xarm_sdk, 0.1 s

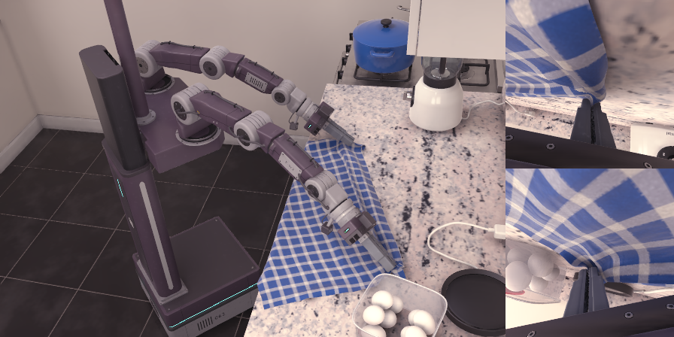R 230 -929 31, 19 -85 -50, 77 44 -46, 2. L 470 -448 26, 46 -71 -52, 84 54 0, 2. Camera -449 -1647 1139, 33 71 -62, 87 -49 -10
right.set_servo_cartesian([230.0, -929.4, 31.4, -137.6, 47.4, 153.5])
right.set_gripper_position(17)
left.set_servo_cartesian([469.5, -447.8, 26.0, 179.7, 58.4, 122.5])
left.set_gripper_position(16)

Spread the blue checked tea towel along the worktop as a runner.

right.set_servo_cartesian([228.0, -930.8, 31.8, -137.2, 47.4, 153.6])
right.set_gripper_position(20)
left.set_servo_cartesian([470.3, -446.7, 25.9, 179.3, 58.2, 122.2])
left.set_gripper_position(0)
